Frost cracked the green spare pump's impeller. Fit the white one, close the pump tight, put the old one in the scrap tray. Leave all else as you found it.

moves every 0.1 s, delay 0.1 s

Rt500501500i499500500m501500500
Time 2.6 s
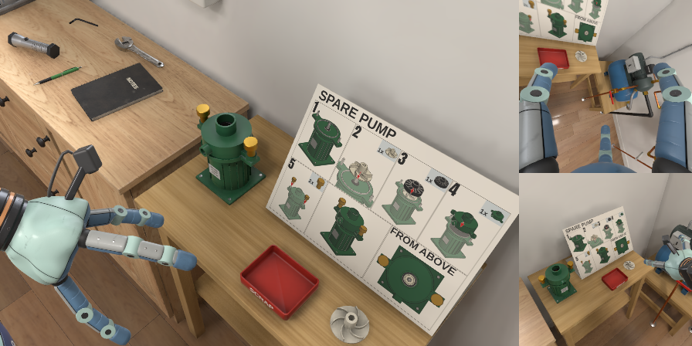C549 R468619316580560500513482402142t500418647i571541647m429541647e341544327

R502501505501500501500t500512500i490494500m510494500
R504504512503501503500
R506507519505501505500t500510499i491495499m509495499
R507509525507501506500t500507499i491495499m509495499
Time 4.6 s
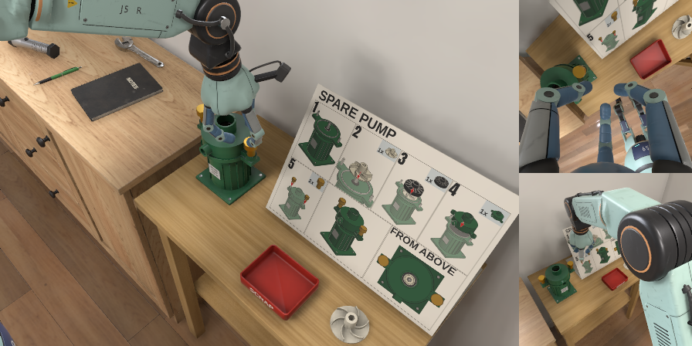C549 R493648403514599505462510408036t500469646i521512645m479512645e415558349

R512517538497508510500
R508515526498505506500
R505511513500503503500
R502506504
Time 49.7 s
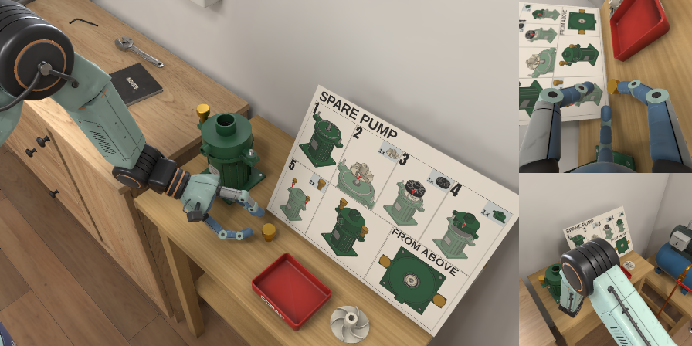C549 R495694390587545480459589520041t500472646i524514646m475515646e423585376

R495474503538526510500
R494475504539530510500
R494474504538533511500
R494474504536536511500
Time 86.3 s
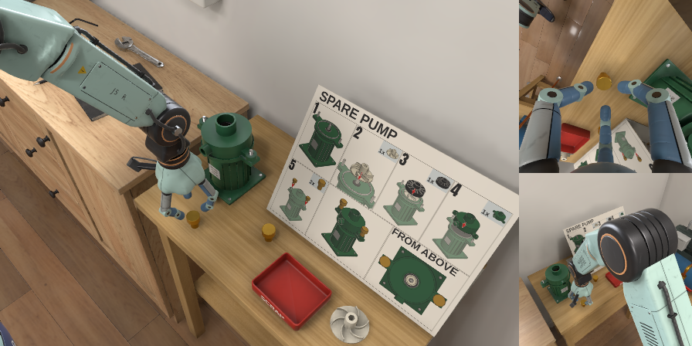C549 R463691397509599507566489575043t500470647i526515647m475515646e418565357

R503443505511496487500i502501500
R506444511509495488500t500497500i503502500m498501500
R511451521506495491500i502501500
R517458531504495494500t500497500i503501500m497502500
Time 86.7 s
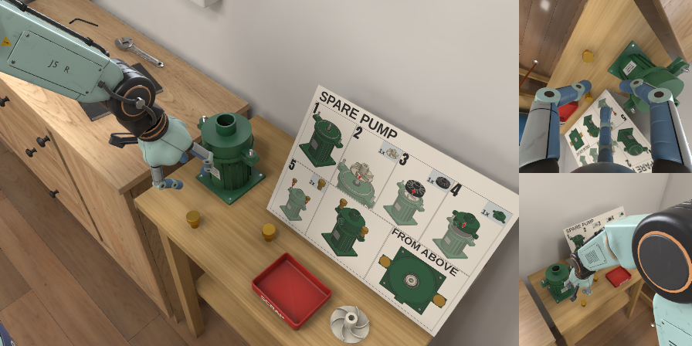C549 R466667400526594523556466576049t500467647i528516647m472516646e403551344

R522469539500495499500i502501500
R524479544496495503500t500497500i502501500m497502500
R526489547492495507500
R525496545490495510500i502501500
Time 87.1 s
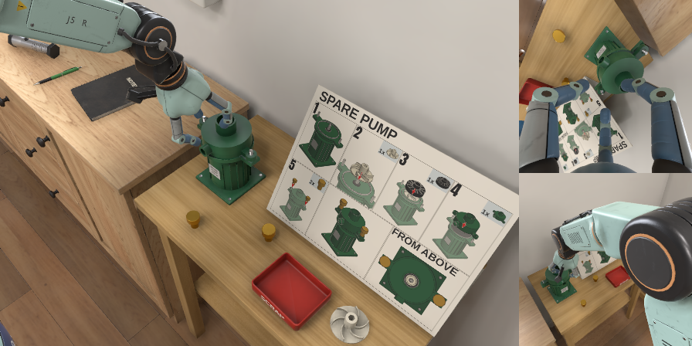C549 R475654417524594522550468580055t500464647i531517647m469518646e405553348

R520505535488496512500
R514510523488498512500
R507512511489499511500
R502511504492500508500
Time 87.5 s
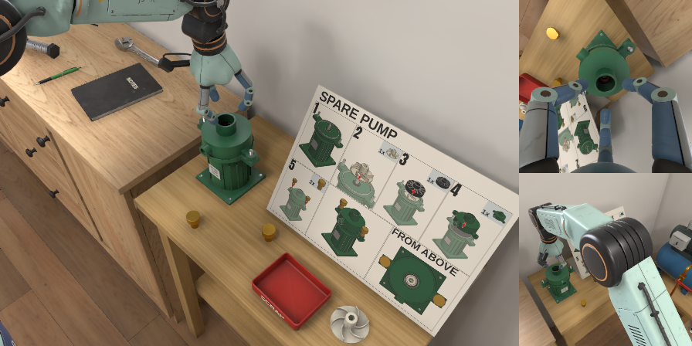C549 R482656430506600506550492586057t500463647i532518647m468518646e419570365

R501507501496500504500
hold
hold
R500500499500500500500t500501500i499499500m501500500
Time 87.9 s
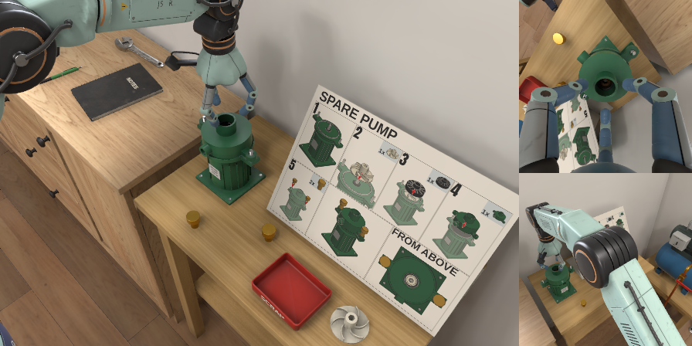C549 R482659430500600500550500587057t500463647i532518647m468518646e423579370

R500504500
R500509500
R500514500t500505499i494497498m505497499
R500517500t500506500i495498500m505497500
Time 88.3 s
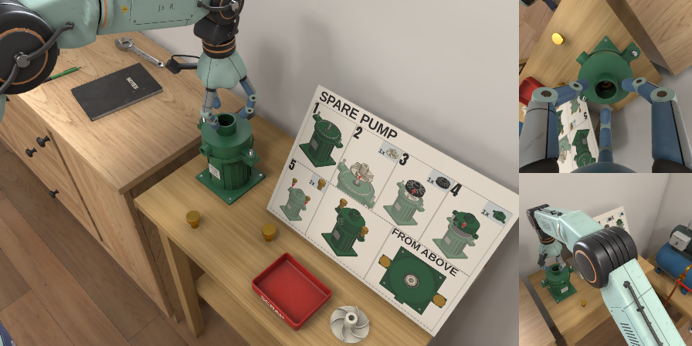C549 R482661430500600500550500587055t500464647i531517647m469518646e423579370

R500515500i496498500m508495500
R500510500t500504501i497498501m503498501
R500504500t500505500i496498500m504498500
Ri496498500
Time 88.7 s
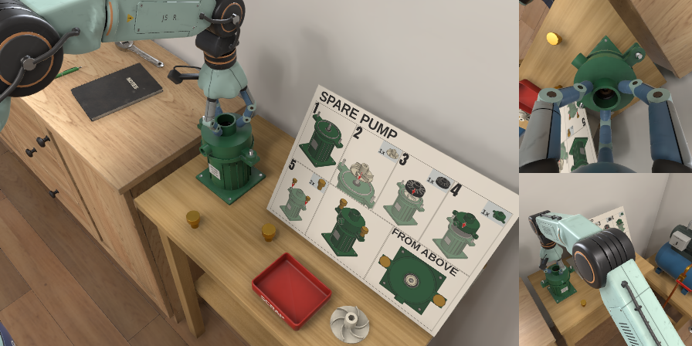C549 R482667430500600500550500587042t500471647i526515647m475514647e424581371

Rt500510496i488493495m513493495
Rt500519492i477487488m523486488
Rt500523489i473484484m528483483
Rt500521490i475485486m526485485
Rt500520491i476486487m525485486
hold
hold
R500498500
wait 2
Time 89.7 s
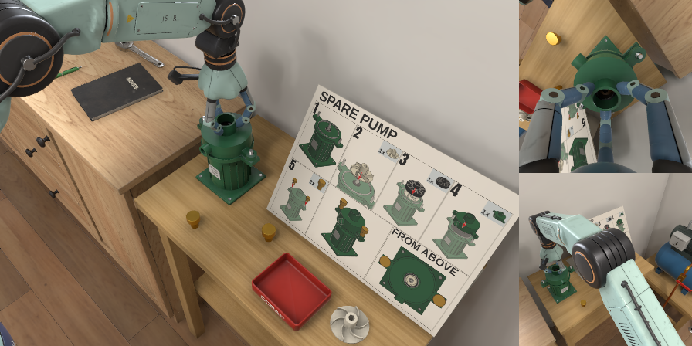C549 R482667430500600500550500587036t500474646i523513646m478513646e424581371

hold
R500496500
R500493500
R500488500
R500483500
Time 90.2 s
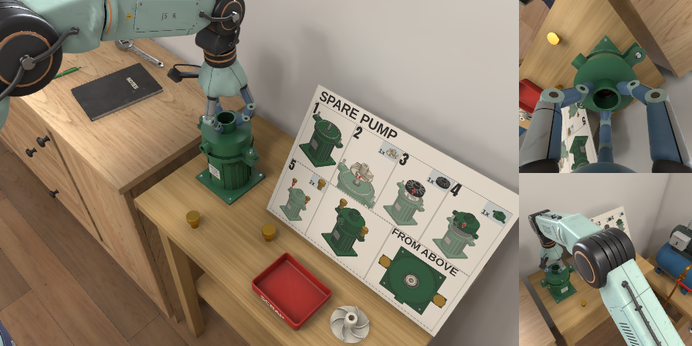C549 R482665430500600500550500587036t500474646i523513646m478513646e424580370

R500477500
R500474500
R500477500
R500484500
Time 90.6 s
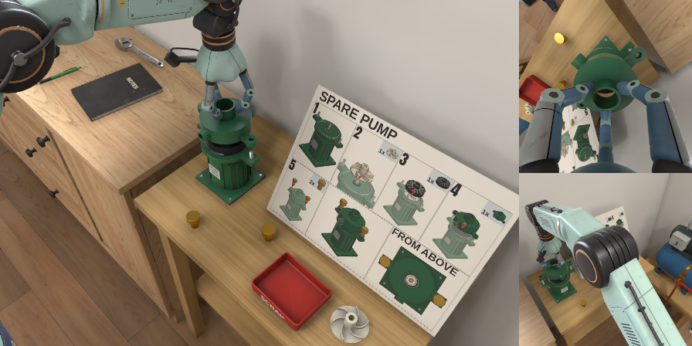C549 R482656430500600500550500587036t500474646i523513646m478513646e423578369

R500491500
hold
hold
hold
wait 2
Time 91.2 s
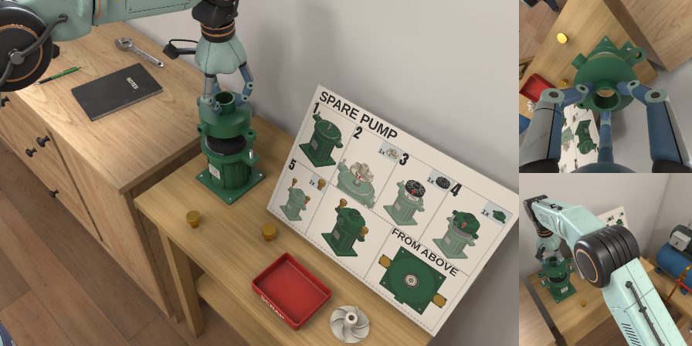C549 R482653430500600500550500587036t500474646i523513646m478513646e422577369

R499500500
hold
hold
hold
R501499492
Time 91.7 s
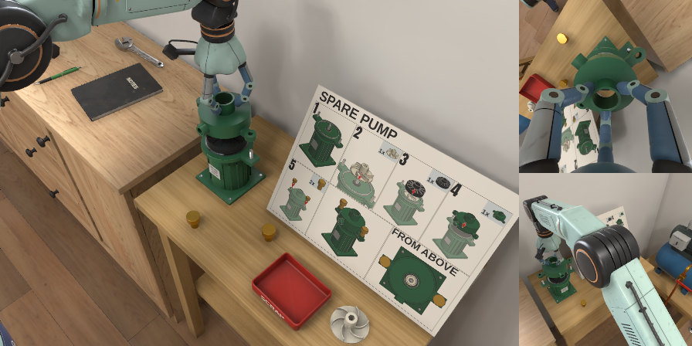C549 R482653431500600500550500587036t500474646i523513646m478513646e422577369

R501499481
R501498466
R501498453
R502499445
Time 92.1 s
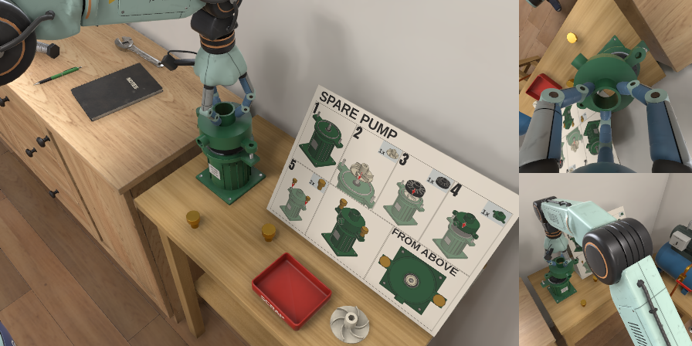C549 R482653420500600500550500587036t500474646i523513646m478513646e421572364

R502503444
R502513450
R501524460
R500538475
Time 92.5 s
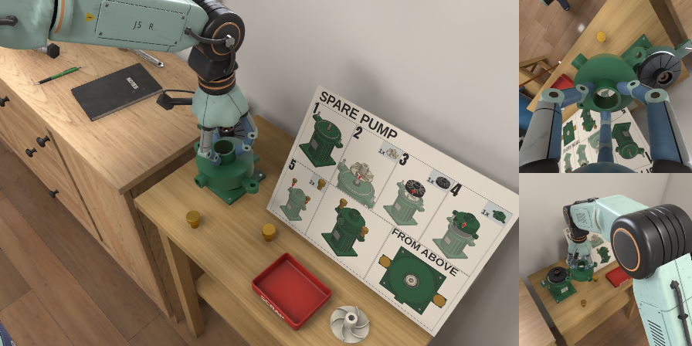C549 R483657397500600501550499587036t500474646i523513646m478513646e418562352

R500549488
R500555496
R499555499
R499551500
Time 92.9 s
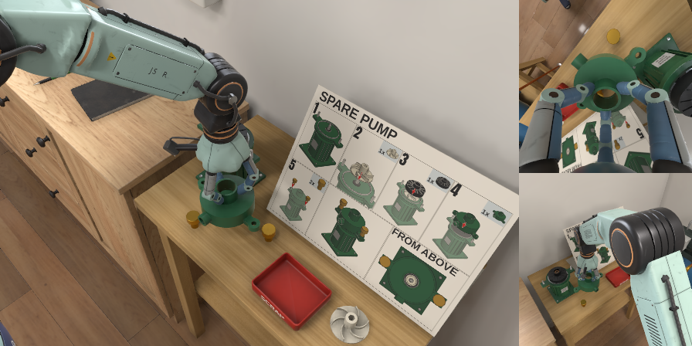C549 R483679392500600500550500587036t500474646i523513646m478513646e423566353

R499543500
R499531500
R499520500
R500510500
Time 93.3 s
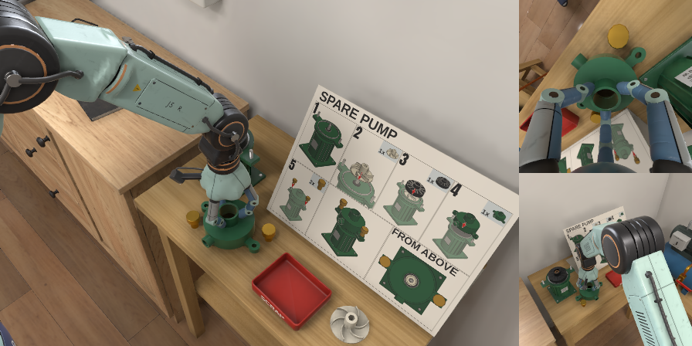C549 R483697392500600500550500587036t500474646i523513646m478513646e430575357

R500504500
hold
hold
R500500500
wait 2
R500501500t500510496i487493494m513491494
R500500500t500499500i499500500m501500500
Rt500498500i502501500m498501500
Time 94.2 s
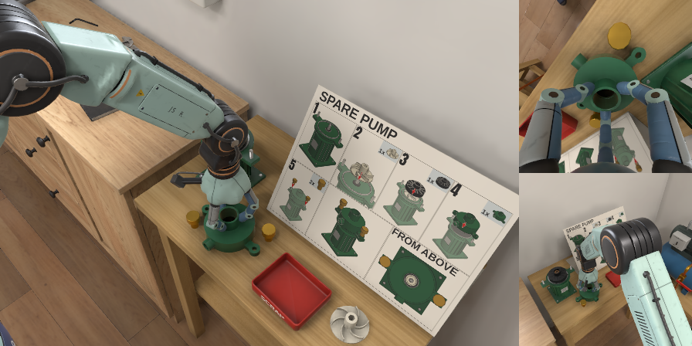C549 R483699393500600500550500587037t500473646i523513646m478513646e431577358

Rt500496500i503502500m497502500
Rt500493500i506504500m493504500
Ri506504500m493504500
Ri504502500m495502500
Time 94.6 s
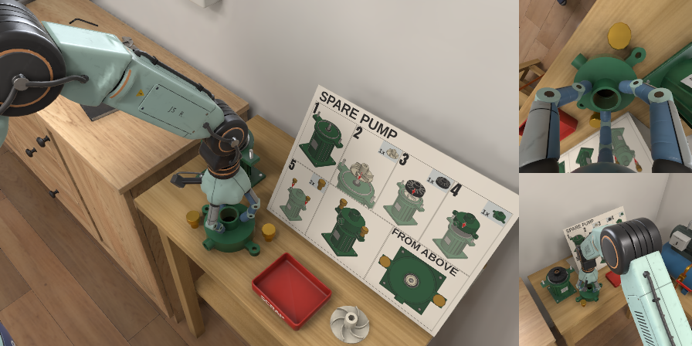C549 R483699392500600500550500587049t500467646i528516646m472516646e431577358

hold
R500498500
R500494500
R500487500502500498500
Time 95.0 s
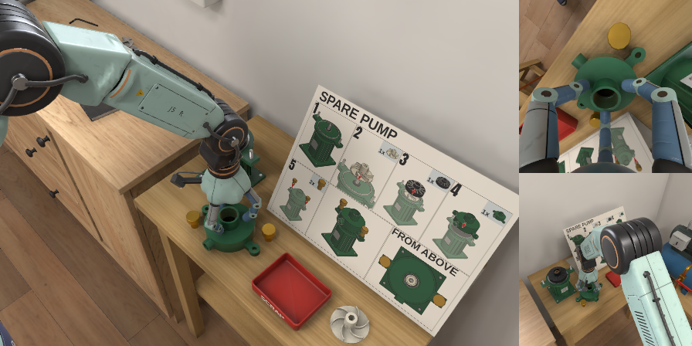C549 R483698392500600500550500587054t500465646i531518646m469518646e431577358

R499477499504500494500
R499466500507500489500t500502500i497498500m503498500
R498456502510500486500t500506499i492496498m508496498
R498452507510500486500t500502499i497498499m504498499
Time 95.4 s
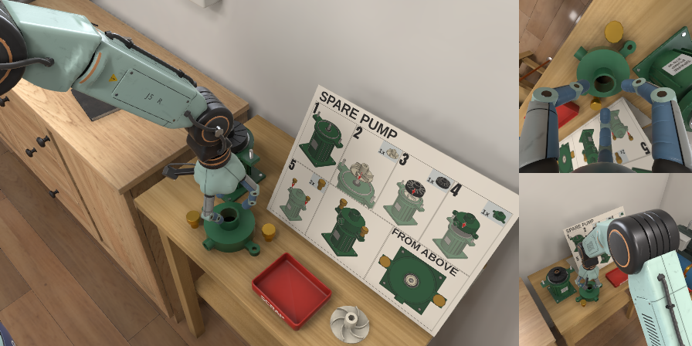C549 R483686393512599508549487586051t500466646i529517646m470517646e425568354

R498451514510500487500t500499501i502501501m498501501
R499456524509500490500t500498501i503502501m497502501
R499464533507500494500i502501501
R499472541504499498500
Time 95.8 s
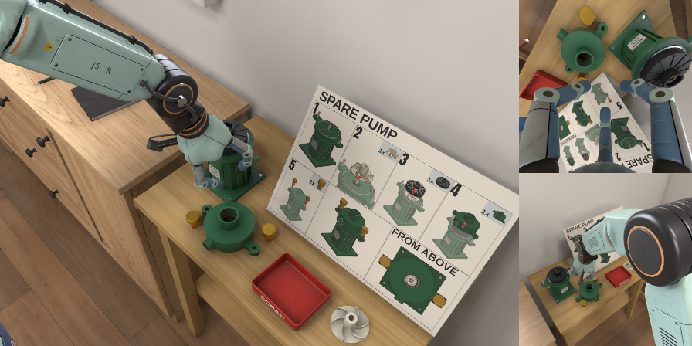C549 R483666401529593521545467583050t500467647i529516646m471516646e411555347

R499481546501499503500
R499489548497500507500t500502499i497499499m503499499
R500495547494500510500t500507498i491495498m508495498
R500502539491499512500t500503499i497498499m503498499
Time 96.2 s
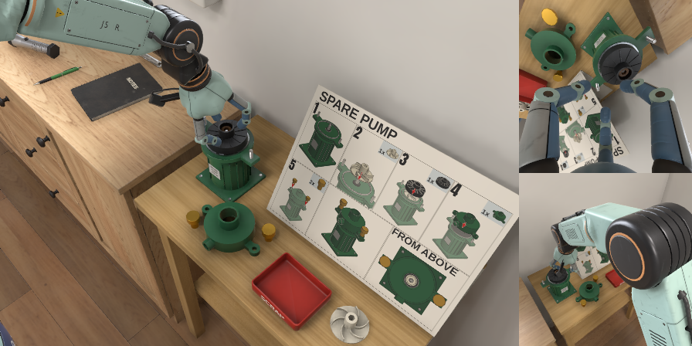C549 R482659421523595520547471583047t500468646i527516646m473516646e411558353

R501509527489500513500t500498501i502501501m498501501
R501512515488500513500
R501512506490500511500
R500509501493500507500
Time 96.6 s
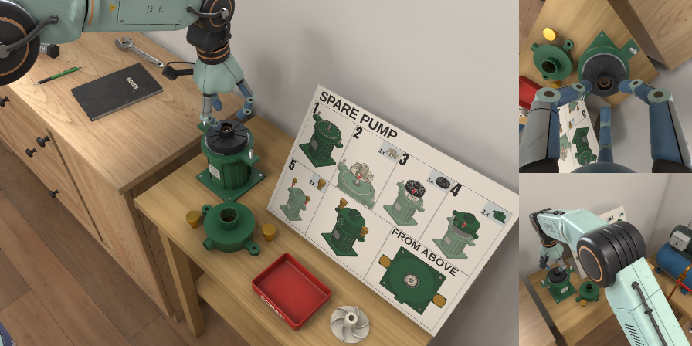C549 R482662430504600504550494587047t500468646i527516646m473516646e421574367

hold
R500501500
hold
hold
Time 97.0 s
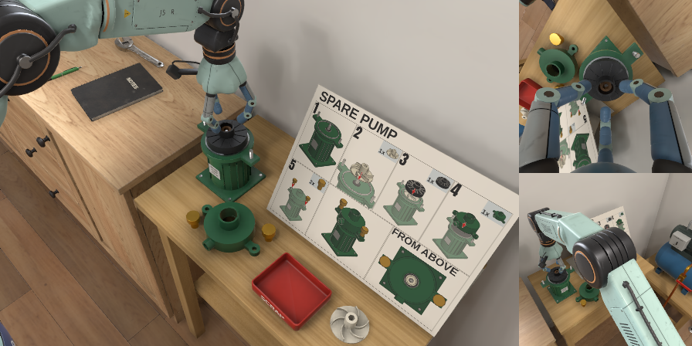C549 R482664430500600500550500587048t500468647i527516647m472516646e424580370

hold
R500503500t500501500i499500500
R500507500t500505498i494496498m506497498
R500512500t500501500i499499500m501500500
R500514500t500507498i492495497m508495497
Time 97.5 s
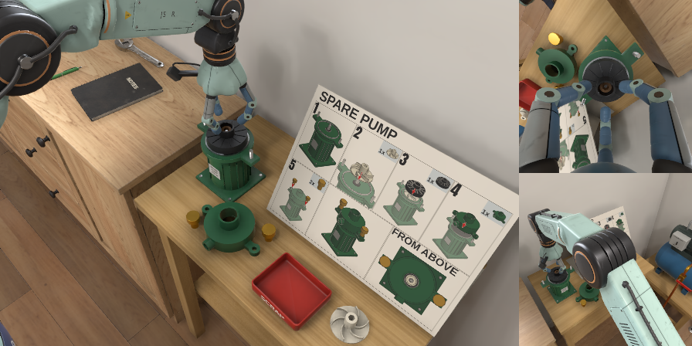C549 R482665430500600500550500587045t500469646i526515646m473515646e424580370

R500512500t500502501i498499501m502499501
R500508500t500508501i498499501m506496501
R500504500t500502502i499499502m501499502
Rt500504501i497498501m503498501
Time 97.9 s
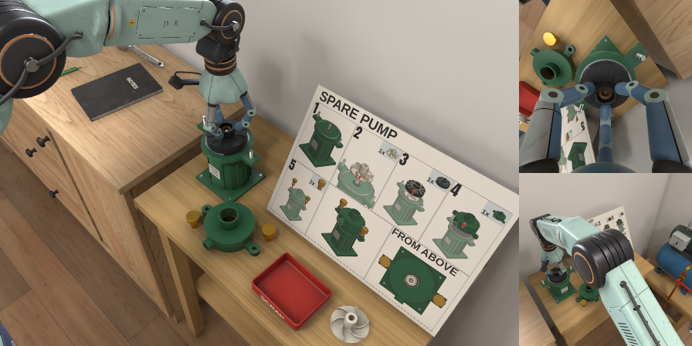C549 R482670430500600500550500587034t500474646i522513646m478513646e424582371

Rt500501500i498499500m501499500
Rt500509496i491495495m510494495
Rt500515493i483490491m518490491
Rt500517492i480489489m520488489
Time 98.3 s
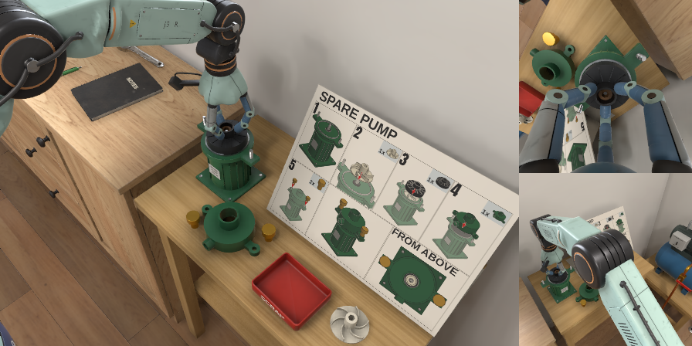C549 R482671430500600500550500587029t500478647i520511646m480511646e425582371

Rt500518491i478487487m523487486
R500496500t500519491m523486486
R500491500i477487486
R500481500t500519490m523486485
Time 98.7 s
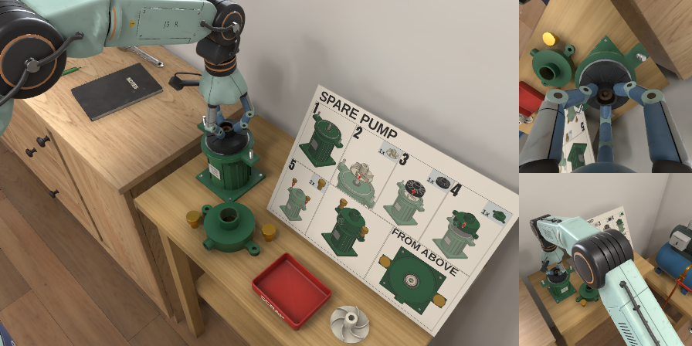C549 R482670430500600500550500587026t500479646i519511646m482511646e424582371

R500472500i476486485m524486485
R500473500
R500480500
R500490500
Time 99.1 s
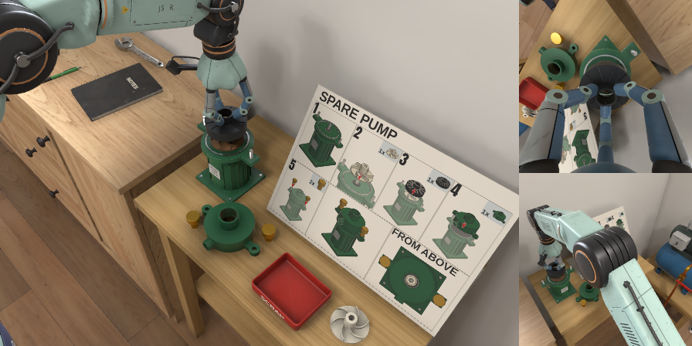C549 R482660430500600500550500587026t500479646i519511646m482511646e423579370

R500496500
hold
hold
R494499496
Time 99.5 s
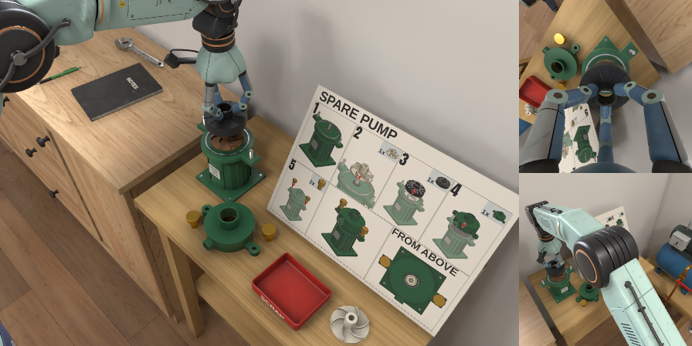C549 R482658430500600500550500587026t500479646i519511646m482511646e423578369

R485498490
R472497481
R462500474
R457510471
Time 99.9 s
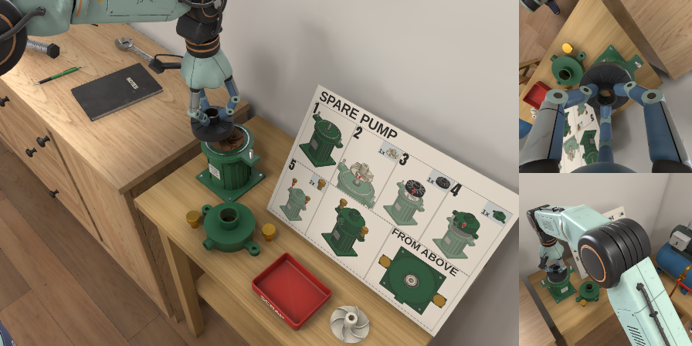C549 R473657425501600500550500587026t500479646i519511646m482511646e418571365

R459522472
R466536476
R473547482
R480554487
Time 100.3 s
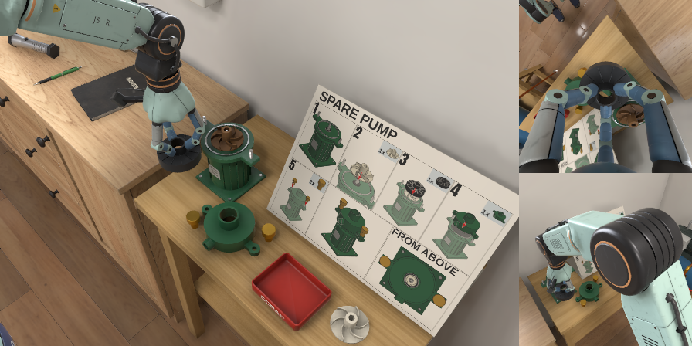C549 R457669414501600500550499587026t500479646i519511646m482511646e410560358

R487556491
R493553495
R497547498
R499536499
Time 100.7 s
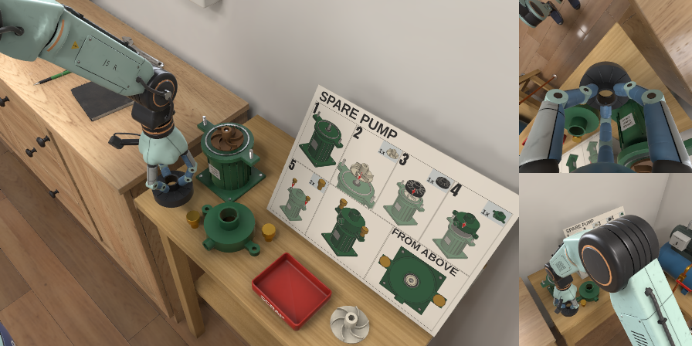C549 R452693411500600500550500587026t500479646i519511646m482511646e414566364

R500523499
R500512499
R500506500i476487485m524485484
hold
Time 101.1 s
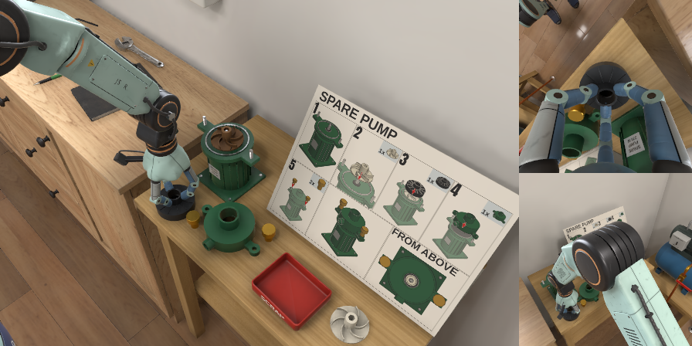C549 R452702410500600500550500587026t500479646i519511646m482511646e418572368

hold
hold
R500500500
R500501500
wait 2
Rt500510496i487493494m513492494
R500500500t500500501i499500500m501500500
Rt500498500i502501500m498501500
Rt500496500i503502500m497502500
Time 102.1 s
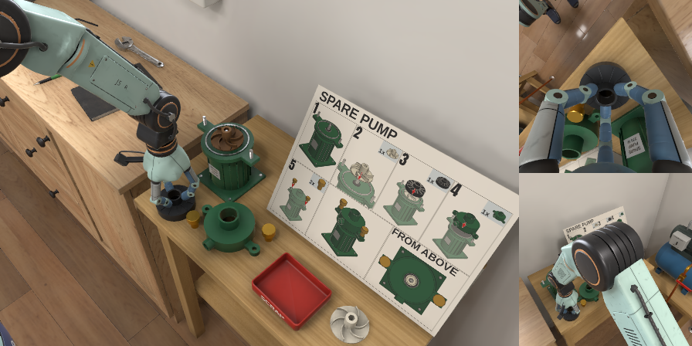C549 R452702410500600500550500587029t500478647i520512646m481512646e418573368

Rt500493499i505503500m494503500
R500500500t500493500i506503500m494503500
Ri504502500
R500499500
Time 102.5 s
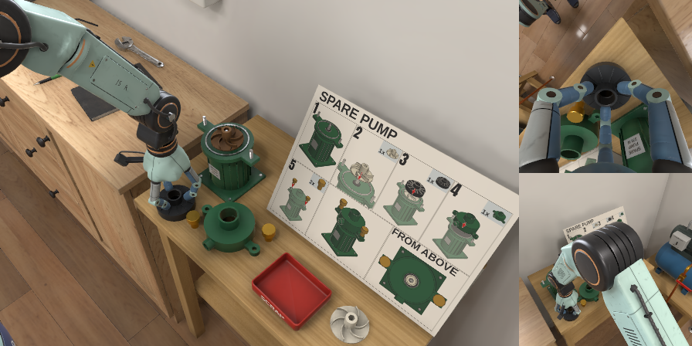C549 R452703410500600500550500587042t500470646i525515646m475515646e418573368

R500496500i500500501m499500501
R500491500
R500482500504499497500
R499472499508498493500m501500500
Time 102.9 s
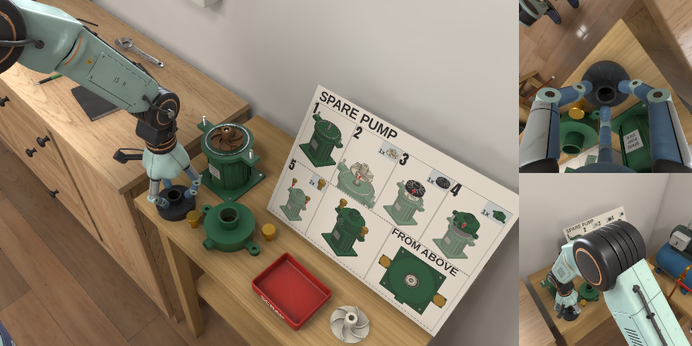C549 R452700411501600501550499587045t500470646i526515647m473515647e417572367

R500460499511497490500t500504499i494497498m506497498
R502453501513496488500t500499501i499499500m501500500
R507450505512495488500t500504499i494496498m506497498
R514451509510494488500t500501501i501501501m499500501
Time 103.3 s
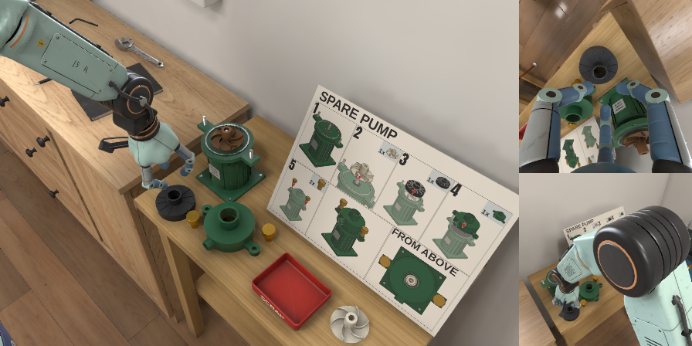C549 R453682411516597518543476587040t500471646i523513646m476514646e408558357

R521456514507494490500t500504499i495497499m505497499
R528462519503493493500t500499501i501501501m499501501
R534472523498493497500t500500501
R538482526495494501500t500499500i501501500m499500500
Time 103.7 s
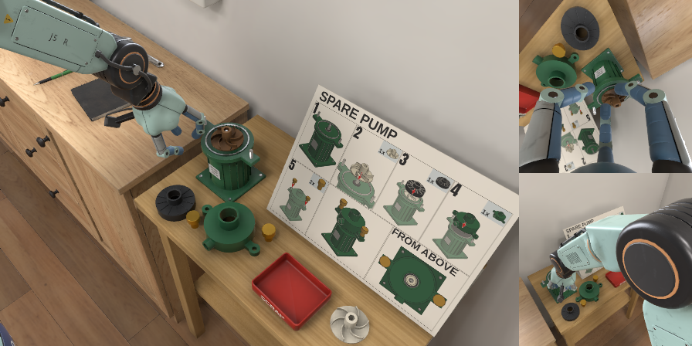C549 R463663418526592528531465588035t500473646i521512646m478513646e402552349

R539492527492495505500t500501500i501501500m499500500
R537500525489495508500
R528508520487496510500t500501500
R519513513487497511500
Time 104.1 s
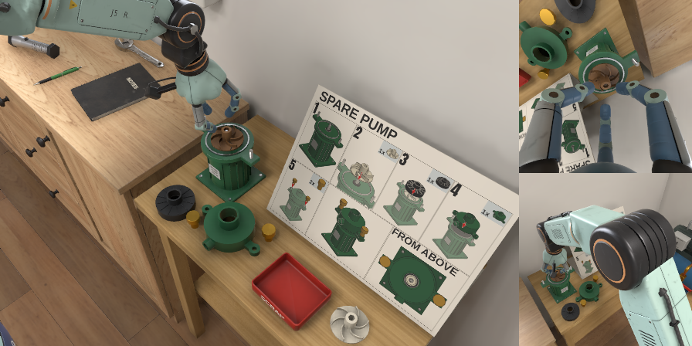C549 R479660428515598516526480595036t500473647i522513646m477513646e413563359

R509513507488499511500
R503510502491500509500
R500506501495500505500
R500502500
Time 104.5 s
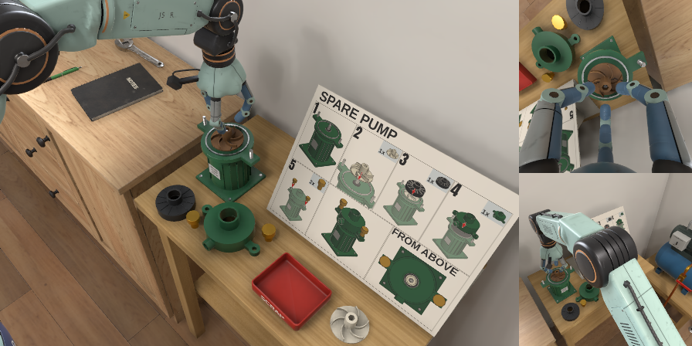C549 R482665430500600501526499597036t500474647i523513646m477513646e423579370

hold
hold
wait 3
R501500501
hold
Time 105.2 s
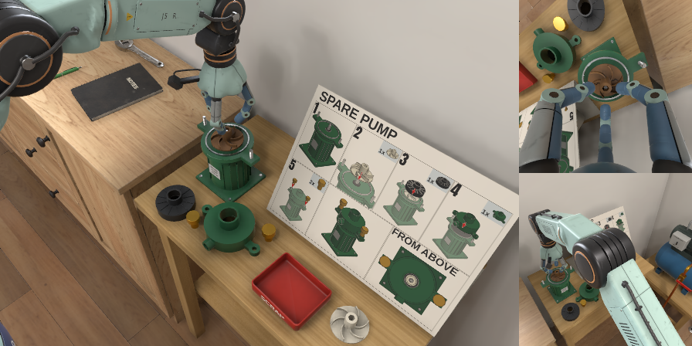C549 R482666430500600500526500597036t500474647i523513646m477513646e424580370

hold
hold
R500504500t500503499i497498499m503498499
R500508500500501500500t500509497i490494496m510494496
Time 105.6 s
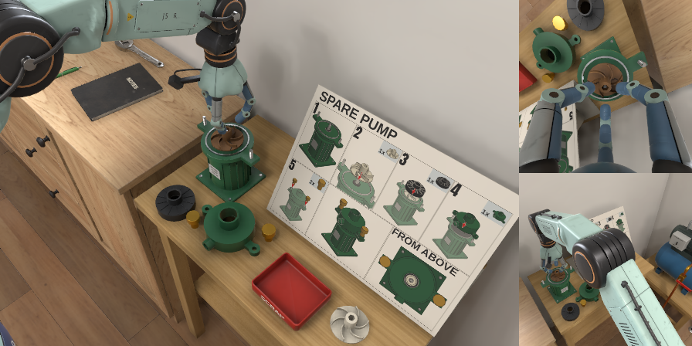C549 R482666431500600500526500597036t500474647i522513646m477513646e424581371

R500513500t500503499i496497499m504498499
R500515500500501500500t500508497i489494496m511494496
R500513500t500506502i500500503m504498503
R500508500m499500503
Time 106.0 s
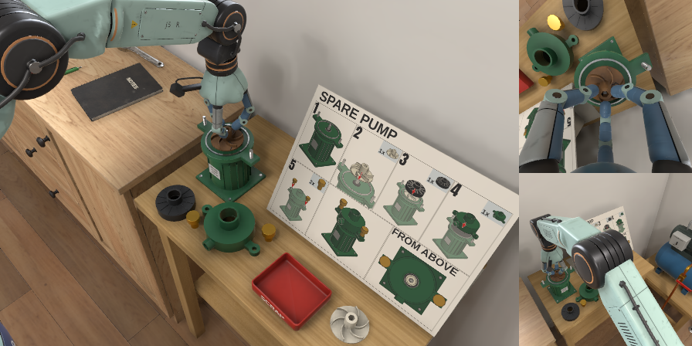C549 R482671431500600500527500596017t500482644i514508643m486508643e425582371

R500504500t500498500i499499500m499500500
Rt500506495i487493492m511494492
Rt500512491i481489487m518490487
R500500500t500510495i487492492m513493492
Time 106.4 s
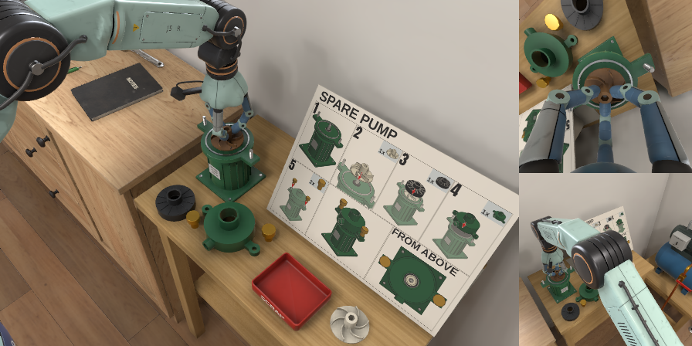C549 R482673431500600500527500596015t500483644i513508644m487507644e425583372

Rt500510495i486492492m514493493
Rm513493493
hold
R500497500
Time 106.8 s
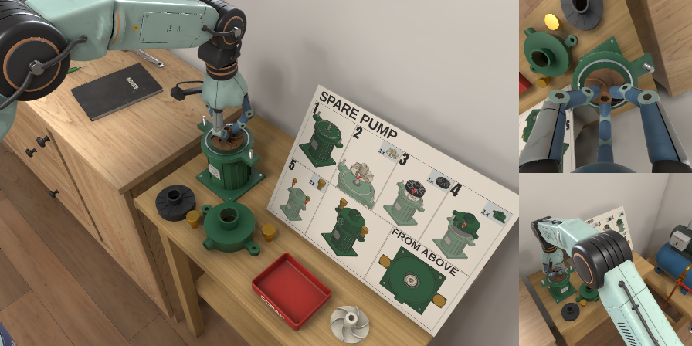C549 R482673431500600500527500596014t500483644i513507644m488507644e425583372

R500493500
R500487500
R500483500
R501480498500501500500
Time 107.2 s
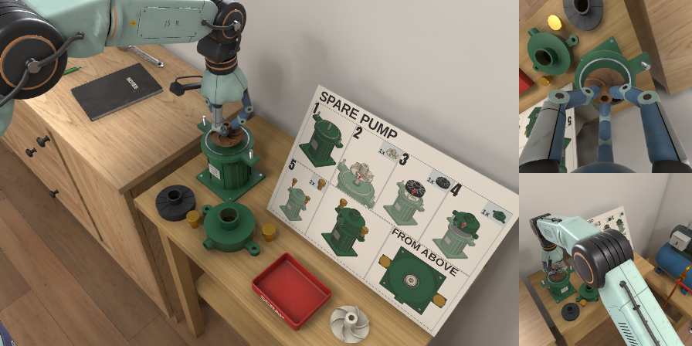C549 R482669431500600500527500596014t500483644i513507644m488507644e425582371

R503479494500502500500
R508481482500504500500
R514486468500506500500
R520495455500507500500
